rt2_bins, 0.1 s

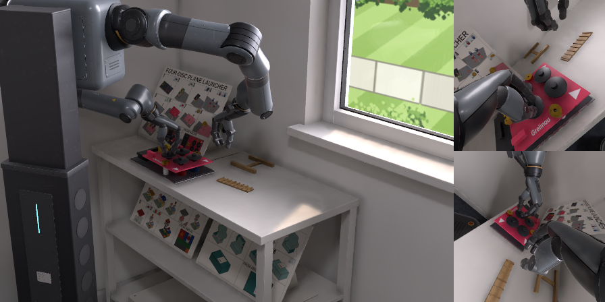R 365 -354 139, 0 0 -100, 45 89 0, 21, tips 17 28 124, 25 66 125, 6 65 124, -13 40 66. L 387 -149 83, -2 1 -100, -77 64 2, 11, tips 16 -31 124, 24 -57 125, 6 -60 125, -14 -43 56. Base. Camera -1542 -1036 849, 89 31 -34, 33 -94 0

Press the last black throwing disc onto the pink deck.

0 128 128 128 128 128 128 199 128 128 128 128 128 128 128 128 128 128 128 128 128 128 128 128 128 128 199 128 129 128 128 125 128 128 126 128 128 128 130 128 128 128
